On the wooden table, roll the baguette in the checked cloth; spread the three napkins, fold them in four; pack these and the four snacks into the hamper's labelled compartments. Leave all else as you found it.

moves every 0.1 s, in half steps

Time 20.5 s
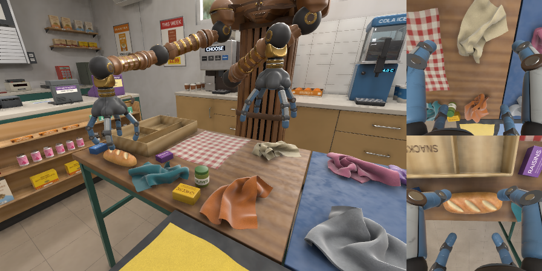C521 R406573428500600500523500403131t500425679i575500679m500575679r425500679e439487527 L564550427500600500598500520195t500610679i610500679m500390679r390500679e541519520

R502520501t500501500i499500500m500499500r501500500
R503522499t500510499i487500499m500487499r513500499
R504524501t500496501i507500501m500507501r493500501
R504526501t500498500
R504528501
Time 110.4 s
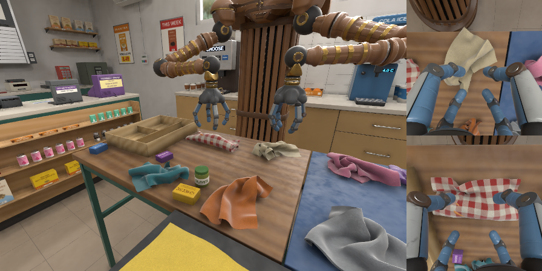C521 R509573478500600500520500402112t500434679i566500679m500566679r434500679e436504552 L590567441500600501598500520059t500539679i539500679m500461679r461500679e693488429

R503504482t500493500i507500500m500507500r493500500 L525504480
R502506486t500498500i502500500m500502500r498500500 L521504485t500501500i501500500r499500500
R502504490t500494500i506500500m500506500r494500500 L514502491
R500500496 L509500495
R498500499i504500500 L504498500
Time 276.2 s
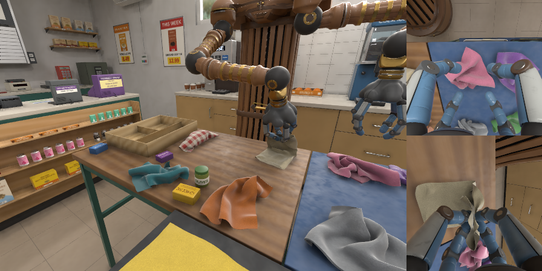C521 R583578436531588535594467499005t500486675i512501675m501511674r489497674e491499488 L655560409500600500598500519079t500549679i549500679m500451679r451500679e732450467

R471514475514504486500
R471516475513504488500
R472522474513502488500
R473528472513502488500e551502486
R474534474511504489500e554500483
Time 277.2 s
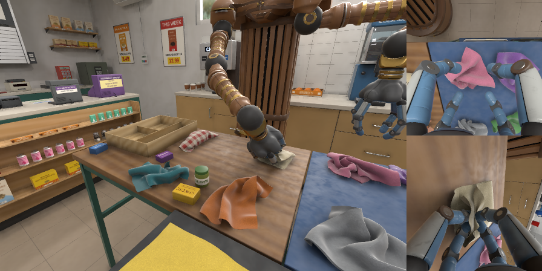C521 R570592423550571551585450486005t500486675i512501675m501511674r489497674e516503483 L655561409500600500598500519079t500549679i549500679m500451679r451500679e732450467

R497504501
hold
hold
hold
hold
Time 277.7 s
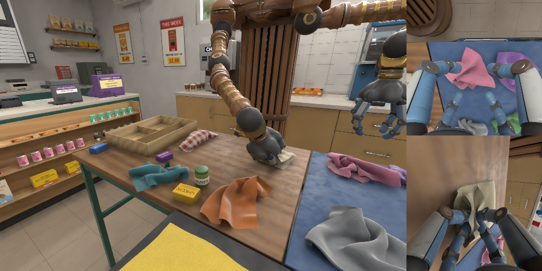C521 R570593422549571550586450486005t500486675i512501675m501511674r489497674e518502482 L655560409500600500598500519079t500549679i549500679m500451679r451500679e732450467

R500496506
R499494508
hold
hold
hold
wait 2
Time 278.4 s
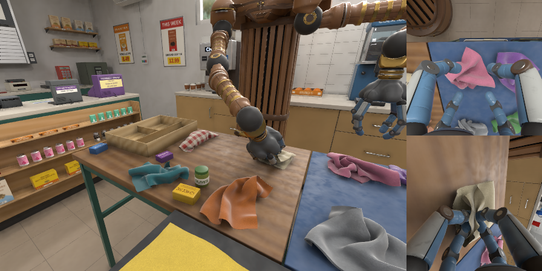C521 R570592423549571550586450486005t500486675i512501675m501511674r489497674e516503483 L655560409500600500598500519079t500549679i549500679m500451679r451500679e732450467

R499496504t500506497i489499494m499491495r509503495
R495496502497500501500t500499500i499499499m499500500r500503500
R493496501497500503500t500492503i508499503m499510504r490503504
R493496501496500505500t500490503i512499504m499513504r487503504
R493496501494500504500m499511504r489502504
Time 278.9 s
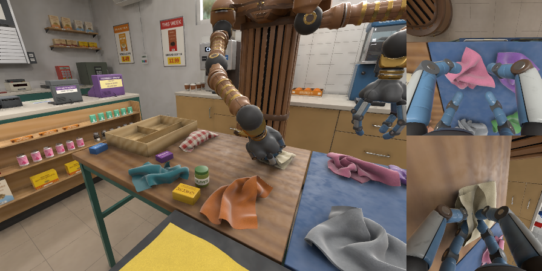C521 R569592422548573549587452487020t500479678i518500677m501519677r481500677e514502483 L655560409500600500598500519079t500549679i549500679m500451679r451500679e732450467

R493496501493502506500t500494501i509500502m499508502r491501502
R496496500493500508500t500498500i504500500m500503500r497500500
R496496500490500509500t500495500i505500500m500505500r495500500
R497496501487500510500t500498500i502500500m500502500r498500500
R496496500487500510500t500494500i505500500m500506500r494500500
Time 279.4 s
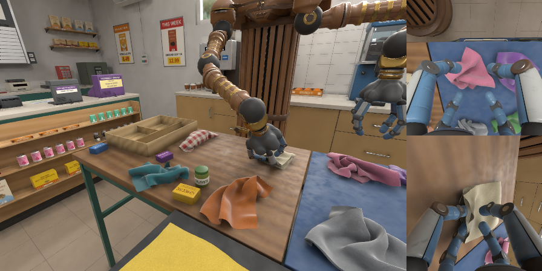C521 R568592421542580542590458491036t500472679i528500679m500527679r472500679e504502485 L655561409500600500598500519079t500549679i549500679m500451679r451500679e732450467

R494496500489500511500t500498500i503500500m500503500r497500500
R494498500486500514500t500494500i506500500m500506500r494500500e478486500
R494498498483500517500t500498500i503500500m500503500r497500500
R493498495483500517500t500495500i506500500m500506500r494500500
R491498494481502516500t500498500i503500500m500503500r497500500
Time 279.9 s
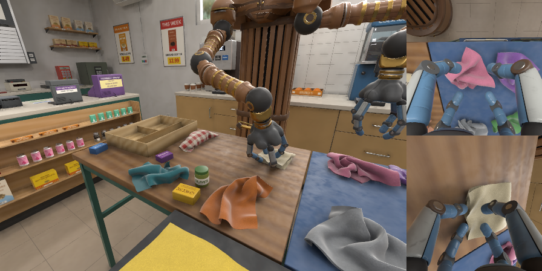C521 R566592419529591530595470496047t500466679i534500679m500533679r466500679e496499486 L655561409500600500598500519079t500549679i549500679m500451679r451500679e732450467

R488500493483500517500t500494500i506500500m500506500r494500500
R485500490483500517500t500497500i502500500m500503500r498500500
R486500486483500515500t500495500i505500500m500506500r495500500
R484500485486500514500t500498500i503500500m500503500r497500500
R482500486490500509500t500496500i505500500m500504500r495500500e504486491
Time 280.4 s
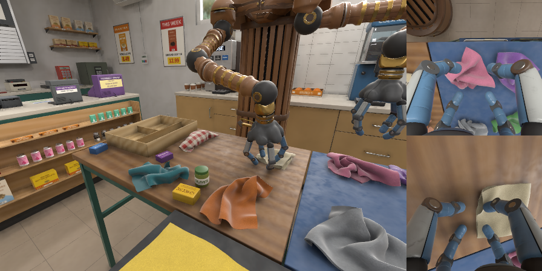C521 R561593415515598516599485499061t500460679i540500679m500540679r460500679e492496486 L655560409500600500598500519079t500549679i549500679m500451679r451500679e732450467

R482498486494500504500i503500500r497500500
R481496484497500503500t500496500i504500500m500504500r496500500
R481496484497500503500
R479488483493500506500
R475480481490500509500
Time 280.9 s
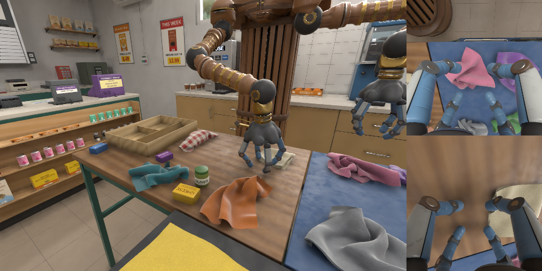C521 R556592409511599511599489500069t500456679i544500679m500545679r456500679e492493485 L655561409500600500598500519079t500549679i549500679m500451679r451500679e732450467

R471466480489500511500
R468452478489500511500e487464490
R468446478490500509500e487460488
R473450481493500508500
R479462487493500506500
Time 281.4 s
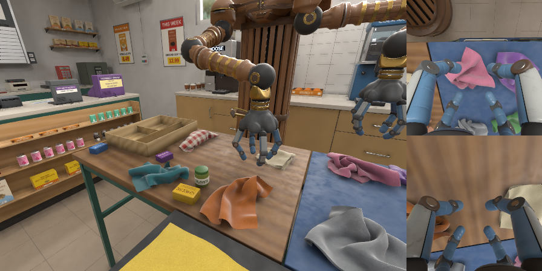C521 R547581402502600502600498501070t500455679i545500679m500545679r455500679e487484484 L655560409500600500598500519079t500549679i549500679m500451679r451500679e732450467

R488476493
R493488497499500502500
hold
hold
hold
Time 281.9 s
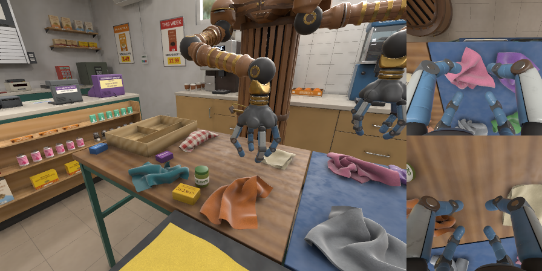C521 R546578401500600500600500501070t500455679i545500679m500545679r455500679e486483484 L655560409500600500598500519079t500549679i549500679m500451679r451500679e732450467

hold
hold
R499498502
hold
R499498502
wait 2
R498494499 L490498504
R499488493 L476498506
R498480484 L457498506500502500500
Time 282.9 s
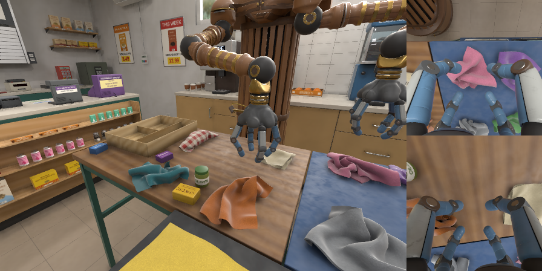C521 R545577400500600500600500501070t500455679i545500679m500545679r455500679e486482483 L652560409500600500598500520079t500549679i549500679m500451679r451500679e731451466

R496472477 L438500510500504500500
R497468469 L424500513500504500500
R501468466 L414502515500506500500
R504472463 L412504516500506500500e455522430
R505478461 L413504519500504500500
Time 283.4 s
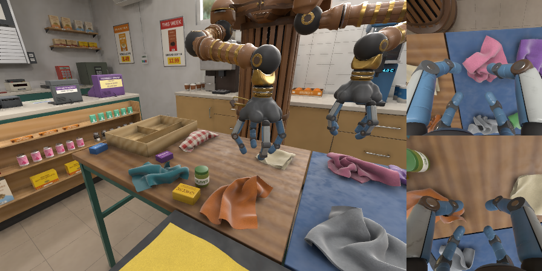C521 R545569390500600501600500501070t500455679i545500679m500545679r455500679e494478479 L631561412500600500599500515079t500549679i549500679m500451679r451500679e722456450

R507488462497502501500 L415504520500504500500
R509494463497504501500 L416504520500506500500
R512496460497506501500 L418506523500506500500
R515498458497506501500 L417512525499506502500
R515498463497506501500 L412520527499506502500e429538441
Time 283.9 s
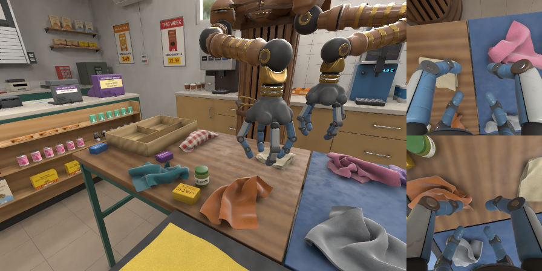C521 R548568378500600501600500497070t500455679i545500679m500545679r455500679e511477474 L608564418500600500599500510079t500549679i549500679m500451679r451500679e707464433

R515498469497506501500 L407528532500506500500e416538436
R511498478 L405534533500506500500
R506498490497502501500 L410540531499506502500
L422544529499506502500
L438544525
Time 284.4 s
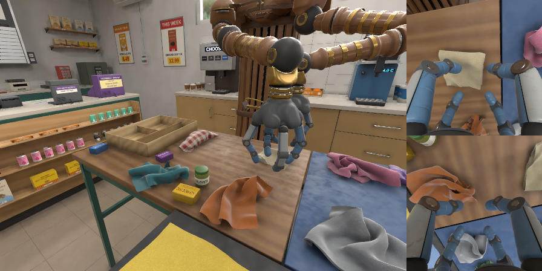C521 R550568371500600500600500494070t500455679i545500679m500545679r455500679e528476472 L583575426500600500600500505079t500549679i549500679m500451679r451500679e683477419

L460544519497504501500
R499496508500500500500 L478544513
L490544509499502502500
L496542505
L496536505e491516501
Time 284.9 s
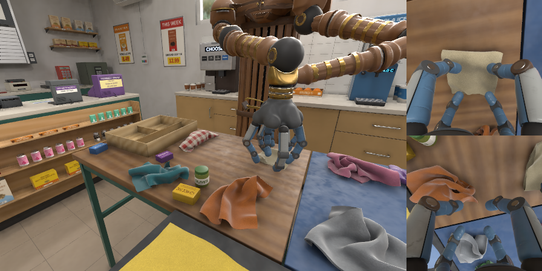C521 R550568371500600500600500494070t500455679i545500679m500545679r455500679e530476472 L577586428500600500600500502079t500549679i549500679m500451679r451500679e676487419

L496530505e491514501
L497524503
L501520503
L501514503
L501508503
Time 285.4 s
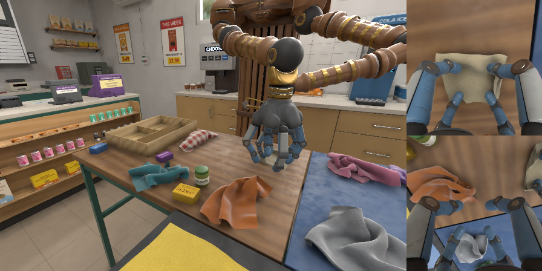C521 R550568371500600500600500494070t500455679i545500679m500545679r455500679e530476472 L577594428500600500600500502079t500549679i549500679m500451679r451500679e675490419

L499504502
L499502502t500501500
hold
Li501500500
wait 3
L501500503
L504500500500498500500
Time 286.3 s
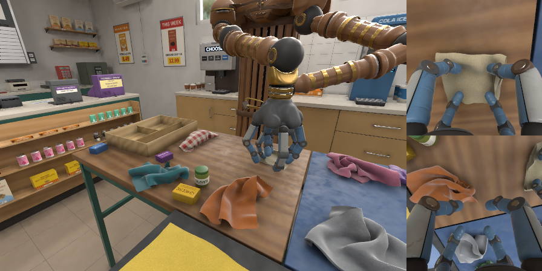C521 R550568371500600500600500494070t500455679i545500679m500545679r455500679e530476472 L577595428500600500600500502079t500549679i549500679m500451679r451500679e675490419

L510500497500496500500
L512500496500496500500t500501501i501500500
L515500495500494500500i501500500r499501500
L517500494500492500500
L520500493500492500500
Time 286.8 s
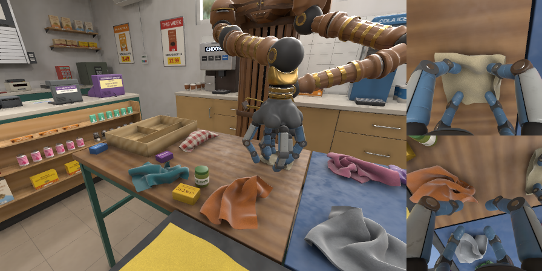C521 R550568371500600500600500494070t500455679i545500679m500545679r455500679e530476472 L580595427500600500600500507079t500549679i550500679m500451679r451500679e678490421

L518500492498494499500t500502500
L518500492498494499500i501501500
L518500492500492500500
L517500494500492500500
L515500495500494500500r498500500
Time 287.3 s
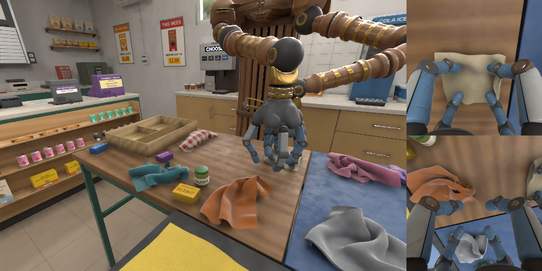C521 R550568371500600500600500494070t500455679i545500679m500545679r455500679e530476472 L585595424500600500599500514080t500550679i550500679m500451679r451500679e683490423

L510500497i500501501
L507500499498498499500m499499500
hold
Lr499499500
Lr500499500
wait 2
L499498502t500501500i500501500r501500501
